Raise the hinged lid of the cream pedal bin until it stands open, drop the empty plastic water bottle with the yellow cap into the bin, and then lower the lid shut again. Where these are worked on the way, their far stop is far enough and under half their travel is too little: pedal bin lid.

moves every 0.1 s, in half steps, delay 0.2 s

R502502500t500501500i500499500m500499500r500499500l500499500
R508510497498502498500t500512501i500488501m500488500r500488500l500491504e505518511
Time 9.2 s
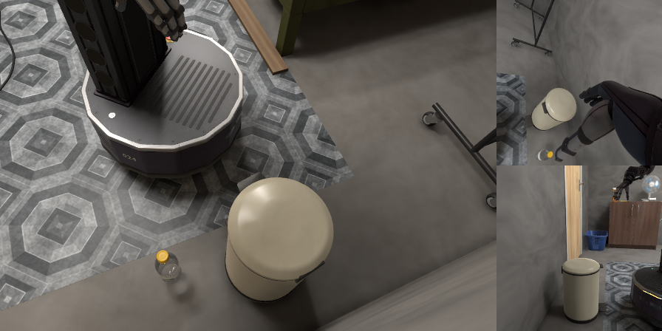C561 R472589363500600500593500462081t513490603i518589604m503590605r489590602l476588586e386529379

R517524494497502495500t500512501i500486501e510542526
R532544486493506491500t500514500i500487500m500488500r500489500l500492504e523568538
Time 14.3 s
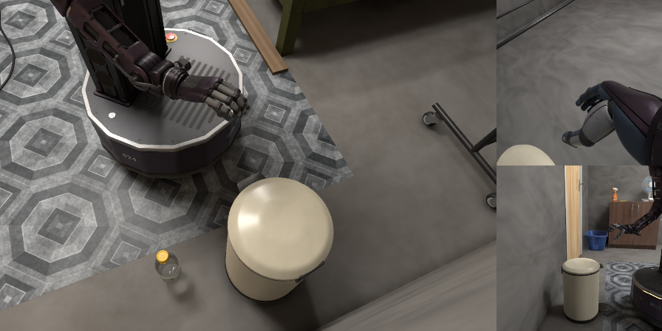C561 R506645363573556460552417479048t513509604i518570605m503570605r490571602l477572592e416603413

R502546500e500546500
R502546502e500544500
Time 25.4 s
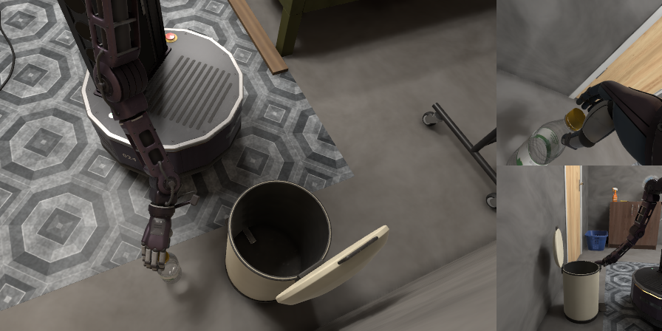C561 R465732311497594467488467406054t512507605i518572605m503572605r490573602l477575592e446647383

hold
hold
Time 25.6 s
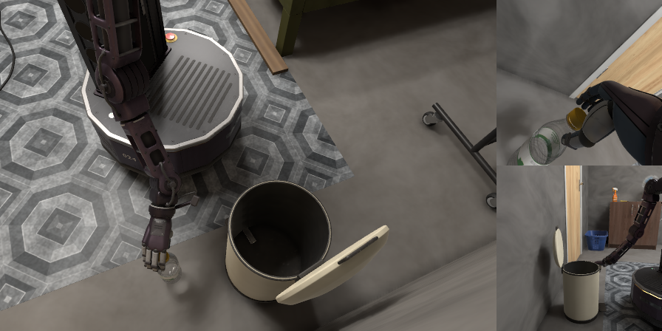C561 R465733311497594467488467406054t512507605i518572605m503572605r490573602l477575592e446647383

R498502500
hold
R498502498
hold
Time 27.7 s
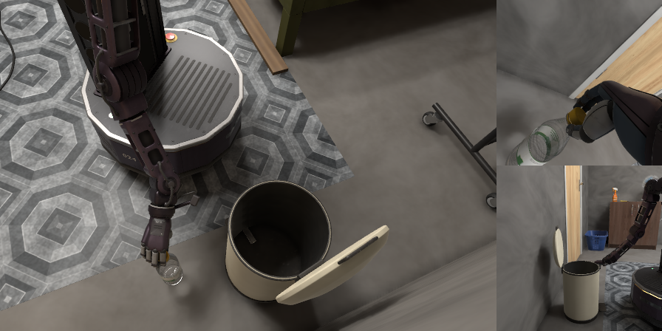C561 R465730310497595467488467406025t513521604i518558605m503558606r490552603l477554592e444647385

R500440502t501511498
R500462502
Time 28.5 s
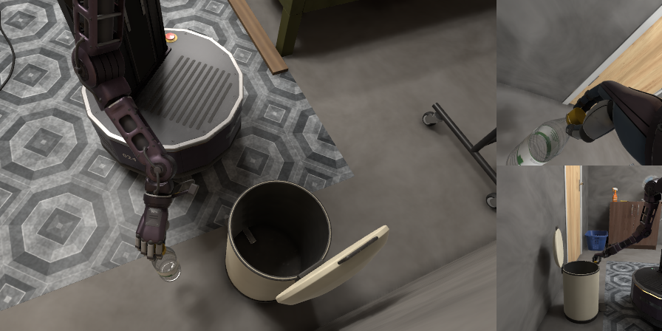C561 R465715311497594467488467406024t513521604i518557605m504558606r490552603l477554592e432647392

hold
R502482498500498500500
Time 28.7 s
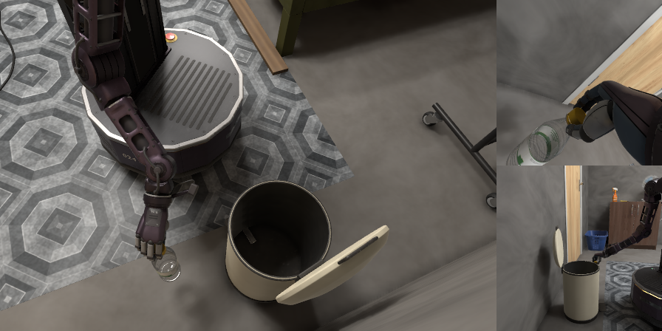C561 R464715311497594467488467406024t513521604i518557605m504558606r490552603l477554592e432647392

R504460499500494500500
R507434497500490500500e448482497
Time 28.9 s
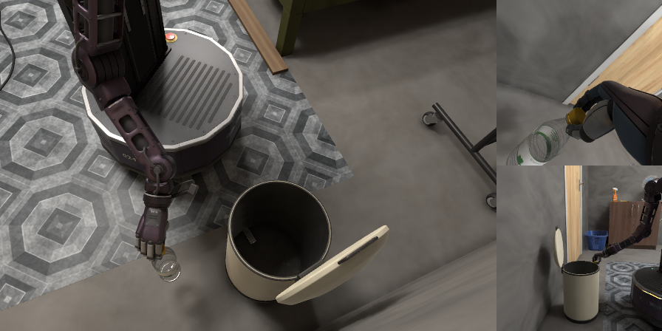C561 R464715311497594467488467406024t513521604i518557605m504558606r490552603l477554592e432647392

R510416497500486500500
R515398496500482500500
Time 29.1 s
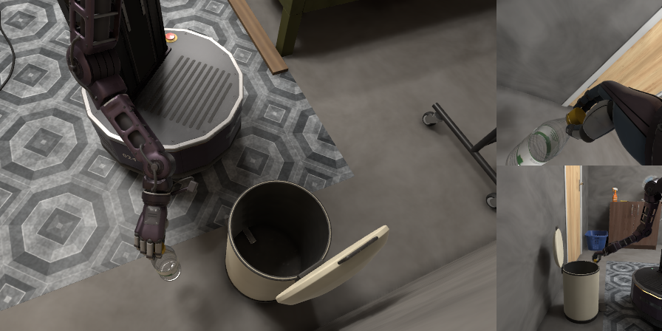C561 R465710310498594467490467406024t513521604i518557605m504558606r490552603l477554592e430646393

R519390497500480498500
R523386495500480498500e441458463
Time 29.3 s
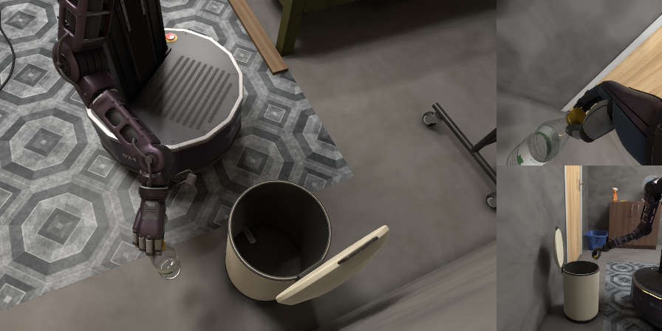C561 R466701310500594467495467406024t513521604i518557605m504558606r490552602l477554592e424644392

R527388496500480498500e448454452
R531388494500478500500
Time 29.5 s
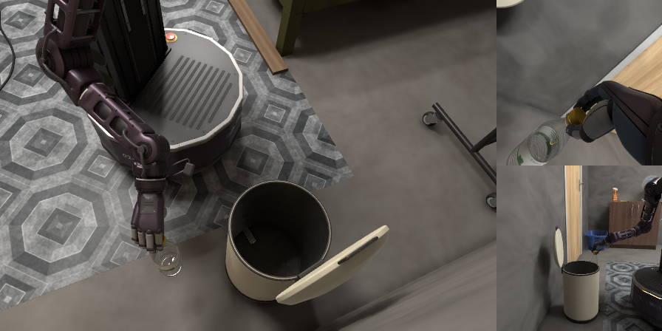C561 R468689310503594467501467406024t513521604i518557605m504558606r490552602l477554592e417641390

R535390495500476500500
R539394495500476500500
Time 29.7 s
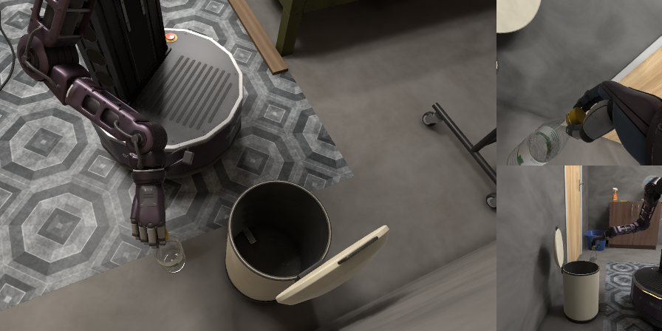C561 R471678309505594468508467406024t513521604i518557605m504558606r490552602l477554592e412636385

R545394494500476498500e484450431
R553398494500474498500
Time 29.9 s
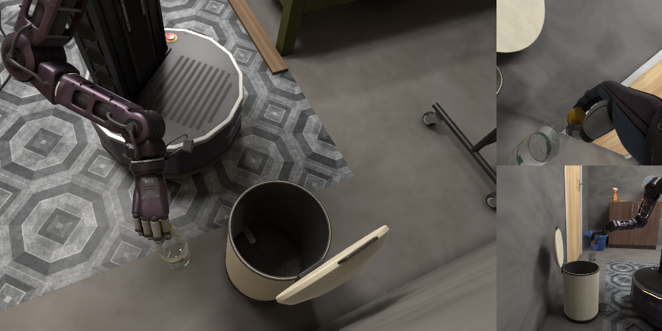C561 R474667309508594468515467407024t513521604i518557605m504558606r490552602l477554592e409632380

R561402495500474498500
R569408498500472500500
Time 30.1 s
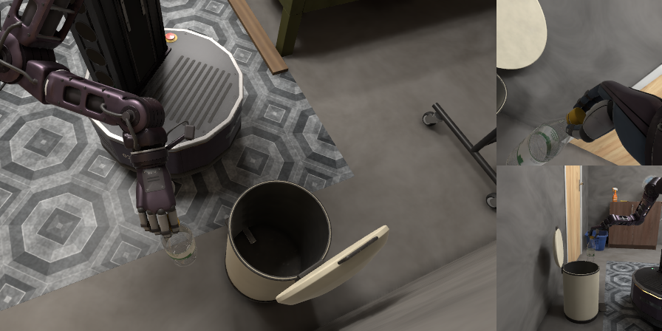C561 R479656308511595469523467408024t513521604i518557605m504558606r490552602l477554592e407627374

R577416499500470500500
R589428501502468500500e540448419
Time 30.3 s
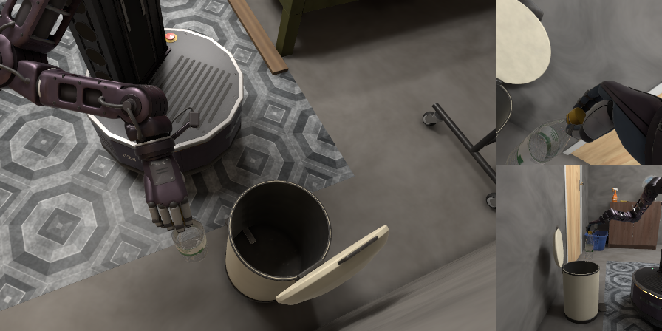C561 R485647308514595471531467411024t513521604i518557605m504558606r490552602l477554592e407622366

R599446502502468498500e550448420
R606476505500468498500
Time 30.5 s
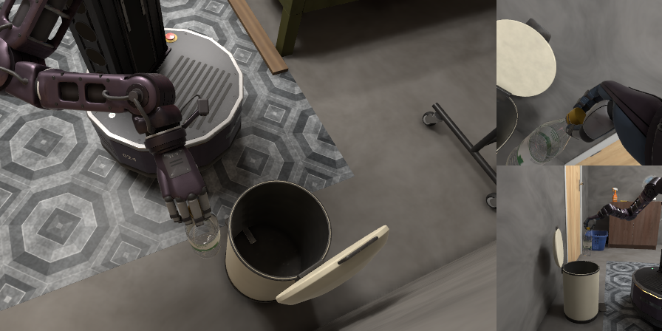C561 R493639308517595472541468414024t513521604i518557605m504558606r490552602l477554592e410618359

R609506512500468498500
R603538517500472500500t500511498m500495498
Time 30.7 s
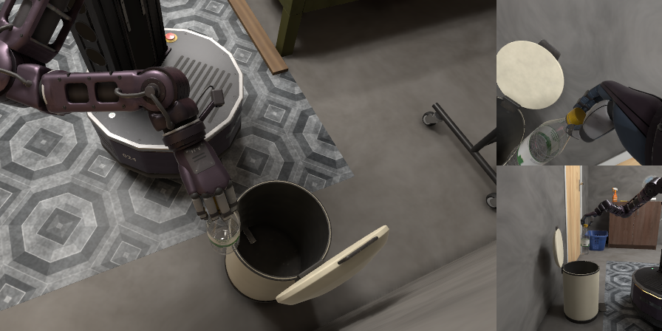C561 R504634308520595475550468419024t513521604i518557605m504558606r490552603l477554592e415613351

R590564521500476500500
R576586523500482498500
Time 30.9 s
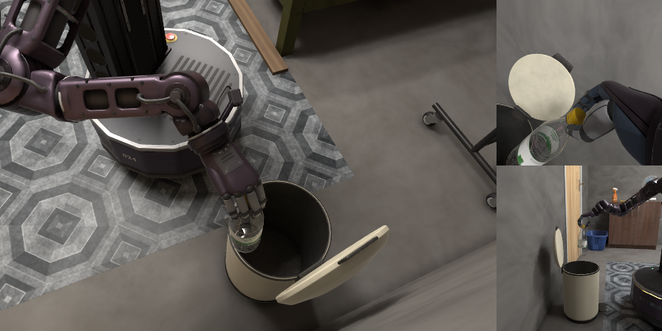C561 R514635310523595478558468425024t513521604i518557605m504558606r490552603l477554592e422610345

R561600525500486498500
R549610525500490498500
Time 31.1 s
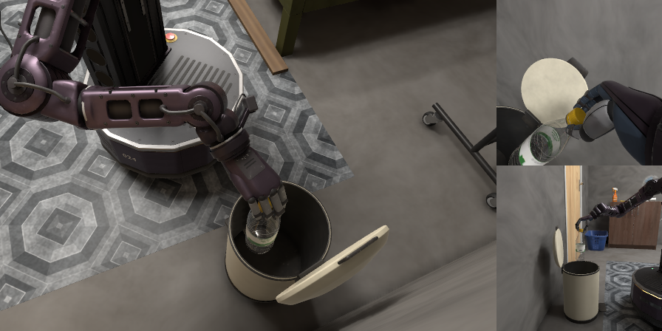C561 R523642311524595479564469429024t512521605i518557605m503558606r490552603l477554592e428612343

R539612526500492500500
R531616525
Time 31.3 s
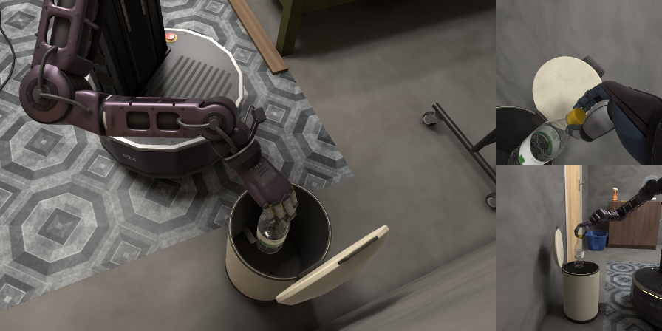C561 R528651314525595480566469432024t512521605i518557605m503558605r490552603l477554592e433618346

R523618523
R515620522
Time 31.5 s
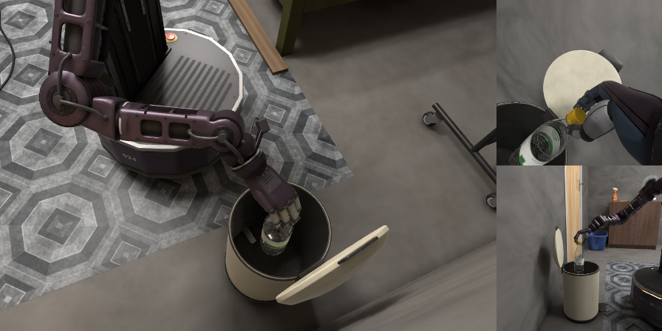C561 R532662316525595481568469434024t512521605i518557605m503558605r490552603l477554592e437625350

R511618520500502502500
R508618515500504502500
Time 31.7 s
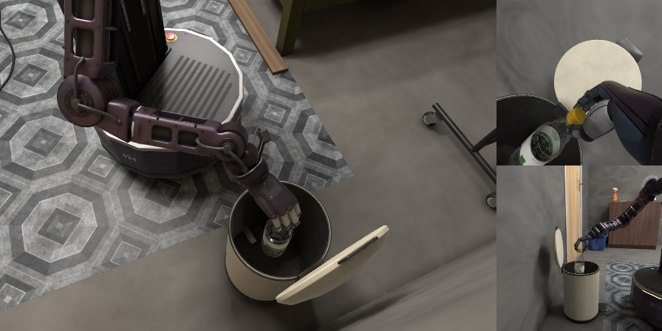C561 R534674318525595481568469434024t512521605i518557605m503558605r490552603l477554592e440631355

R504612513500506502500e545538553
R501600510498508500500e546532549
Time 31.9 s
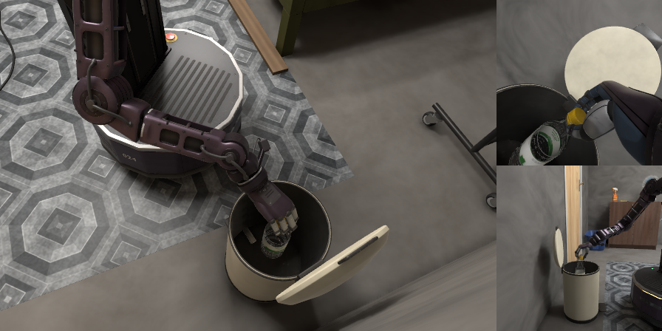C561 R535686320524595481568469433024t512521605i518557605m503558605r490552603l477554592e444636361

R501588508498508500500e546526545
R501568504500506502500e541520536
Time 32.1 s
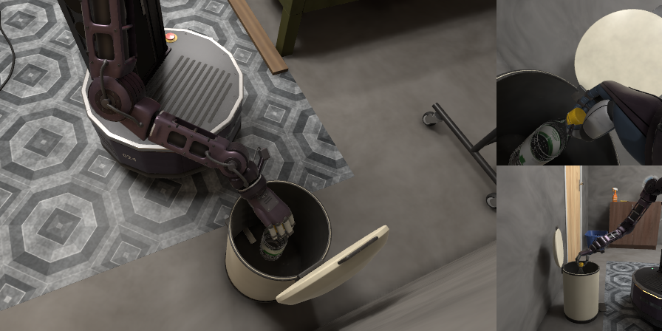C561 R535697321524595481567470432024t512521605i518557605m503558605r490552603l477554592e448640366

R502548502e533512527
R500524500e518506515
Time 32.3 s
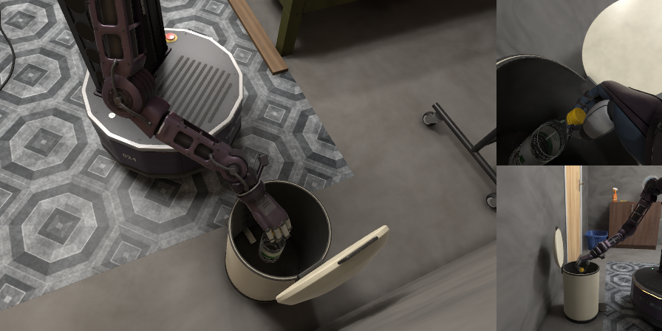C561 R535705321523595480565469430024t512521605i518557605m503558605r490552603l477554592e453642371

R500510502500502500500e505502507
hold
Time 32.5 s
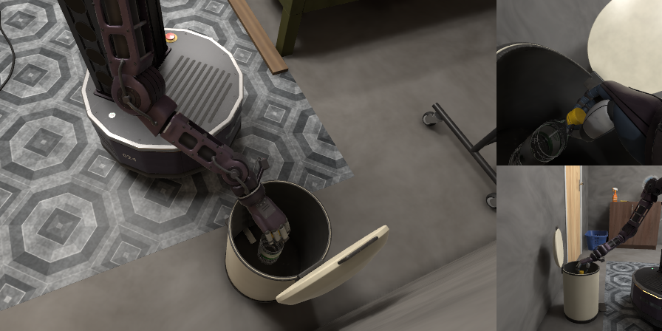C561 R535709321522595480565470430024t512521605i518557605m503558605r490552603l477554592e457644373

hold
hold
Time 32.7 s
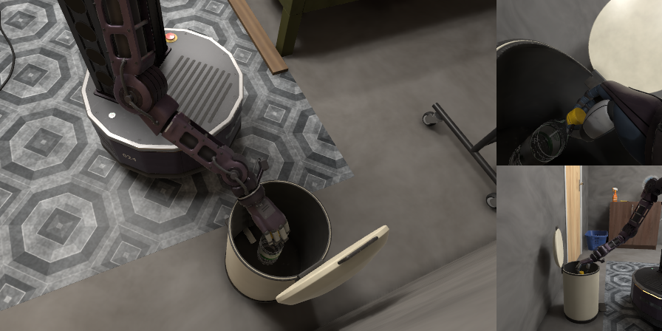C561 R535709321522595480564470429024t512521605i518557605m503558605r490552603l477554592e458644374

hold
hold
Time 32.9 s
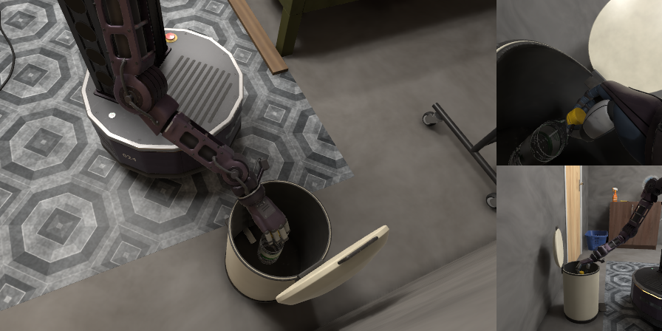C561 R535709322522595480564470429024t512521605i518557605m503558605r490552603l477554592e458644374

R500500500t500506498i500497499m500497499
R500498500t499500500i500499500m500499500
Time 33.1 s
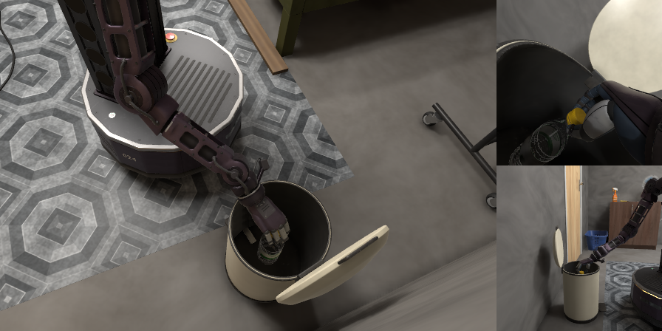C561 R535709322522595480564470429024t512521605i518557605m503558605r490552603l477554592e458644374

R500494500t500498500i500502500m500502500r500502500l500502500
R500490500t500496500i500505500m500505500r500505500l500505500
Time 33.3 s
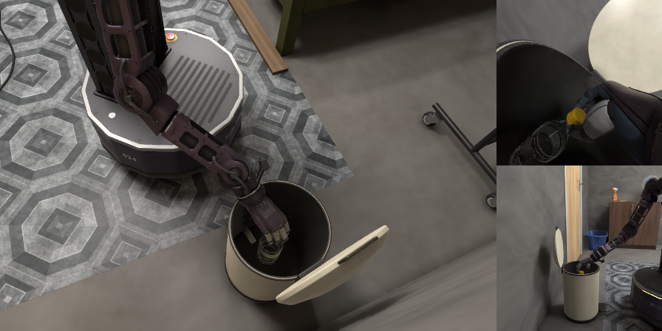C561 R535709321522595480564470429025t512520605i518557605m503558606r490552603l477554592e457644374

R500484500t501490500i500511500m500511500r500516500l499513501
R500474498498500498500t501490500i500510500m500511500r500515500l499515500
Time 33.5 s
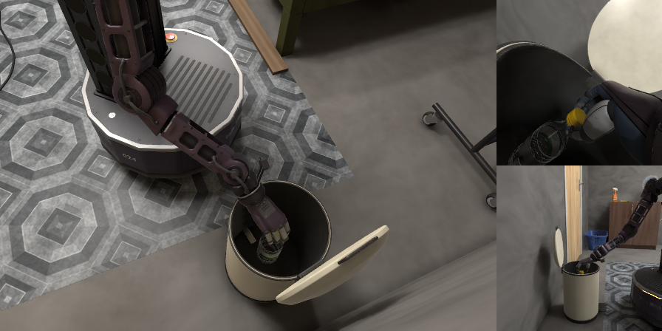C561 R535708321522595480564470429028t512518605i518558605m503559606r490553603l477555592e457644374

R501448496m500506500r500511499l501511500
R503424494499500496500t500498500r500505499
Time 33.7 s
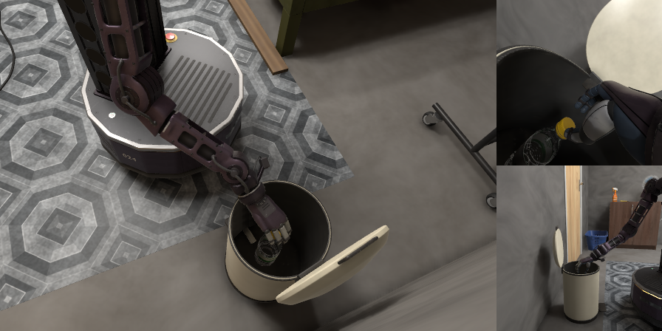C561 R535706321522595480564470429041t513513605i518565605m503566606r489562603l476564593e456644373

R503406492
R506396489501498496500r500501500e462470452
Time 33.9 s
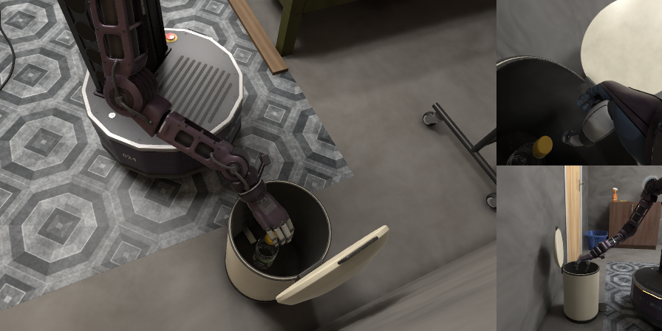C561 R535700321523595479564469429048t513509605i518569605m503570606r489569602l477571592e453643372

R506392485501498494500e471464447
R509392481499500494500e479464450
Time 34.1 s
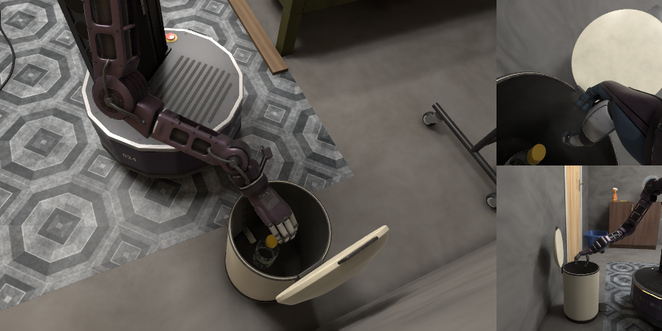C561 R536691320525595479563468429048t513509605i518569605m503570606r489570602l477571592e449641369

R511394477499500494500
R512394473499500494500
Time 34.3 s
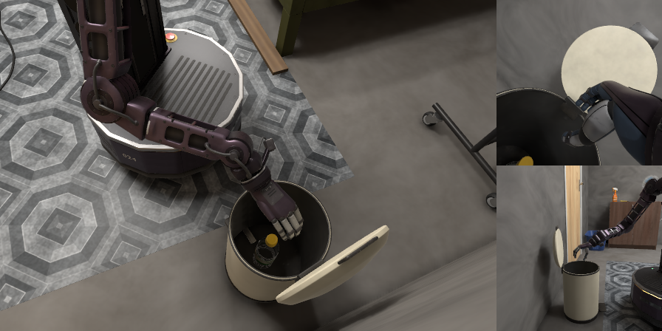C561 R537680318527594479563467430048t513509605i518569605m503570606r489570602l477571592e446638364

R514394472499500494500
R514396470499500494500
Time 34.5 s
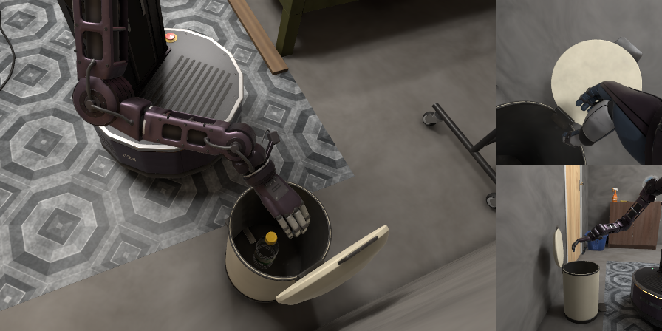C561 R538669316529593479562465430048t513509605i518569605m503570606r489570602l477571592e445635359

R517396464499500494500
R518398462499500494500
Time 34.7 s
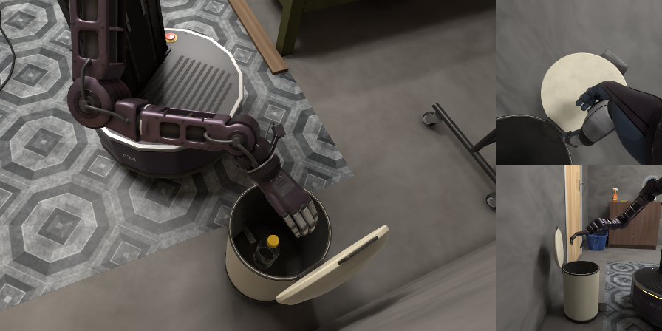C561 R539659313530593478561464430048t513509605i518569605m503570606r489570602l477571592e445631355

R522402459499498494500
R525402453499498492500e526450459
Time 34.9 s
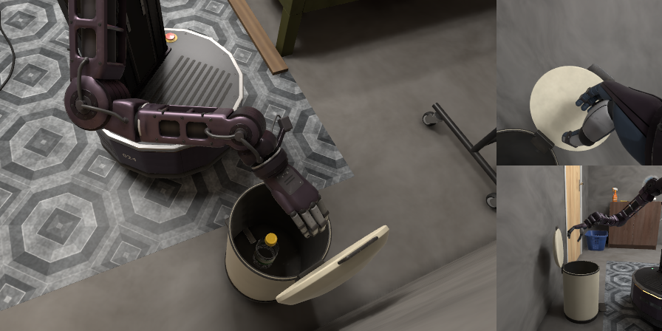C561 R541648309532592478561462430048t513509605i518569605m503570606r489570602l477571592e446627350

R528408445499500492500e534452462
R533418442497500490500e539458469
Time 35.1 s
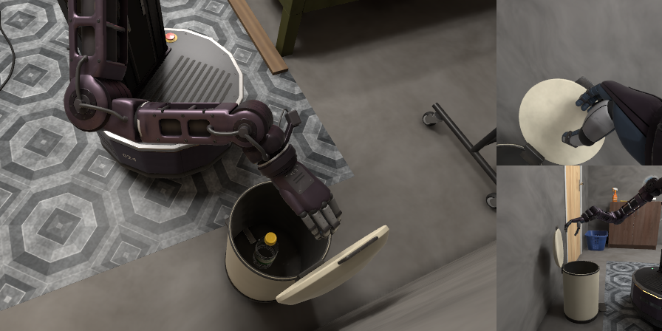C561 R543638305535591478560461431048t513509605i518569605m503570606r489570602l477571592e448623347

R537440439497500490500
R537462439497500490500
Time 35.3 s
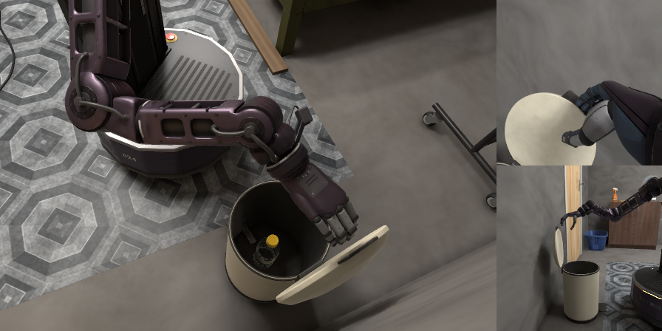C561 R546629300537590478559459430048t513509605i518569605m503570606r489570602l477571592e451618343

R531486452499500492500
R523500467499500494500
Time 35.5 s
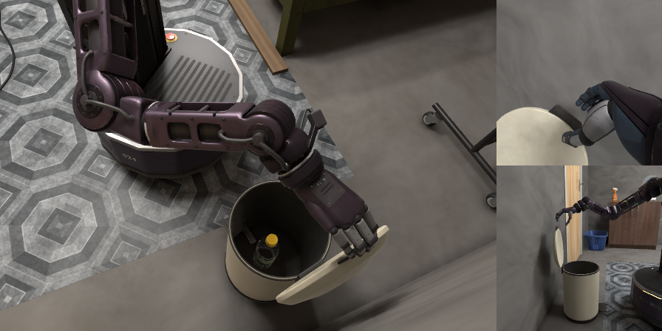C561 R550623293540589478558456431048t513509605i518569605m503570606r489570602l477571592e456614340

R512508486499500496500
hold
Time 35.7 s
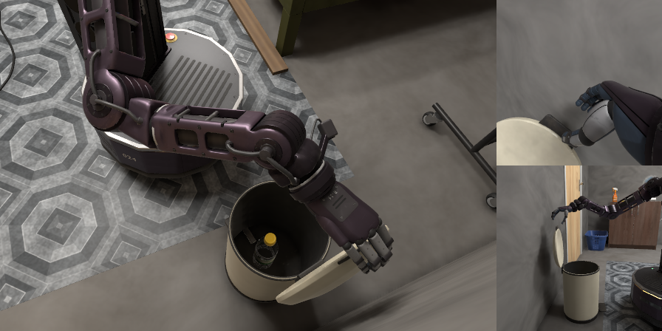C561 R553622289543588478556455431048t513509605i518569605m503570606r489570602l477571592e460613340

hold
hold
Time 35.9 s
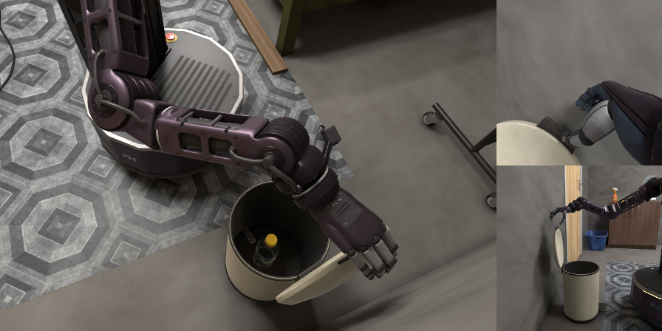C561 R554623287544587477556454431048t513509605i518569605m503570606r489570602l477571592e462613340

hold
hold
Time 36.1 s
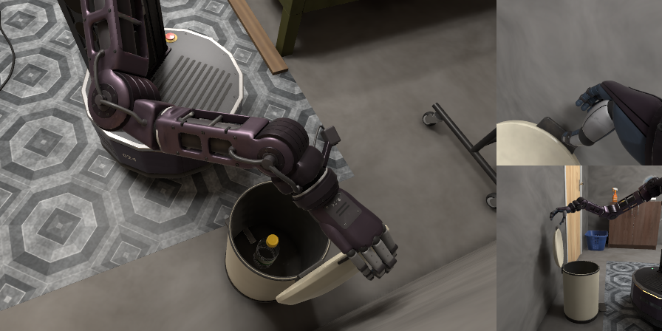C561 R554623287544587477556454431048t513509605i518569605m503570606r489570602l477571592e462613340

hold
hold
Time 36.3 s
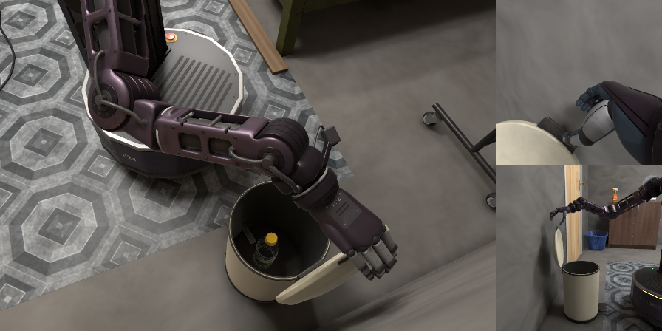C561 R554623287544587477556454431048t513509605i518569605m503570606r489570602l477571592e462613340

hold
hold
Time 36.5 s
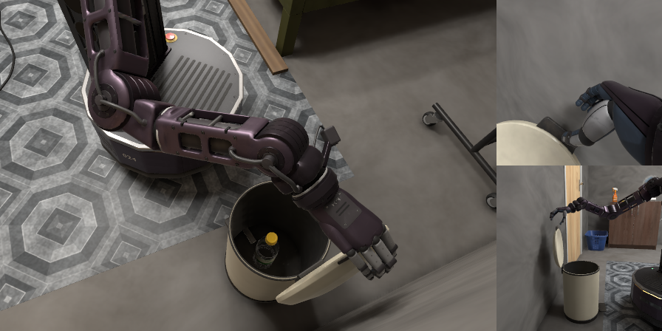C561 R554623287544587477556454431048t513509605i518569605m503570606r489570602l477571592e462613340

hold
R503518505
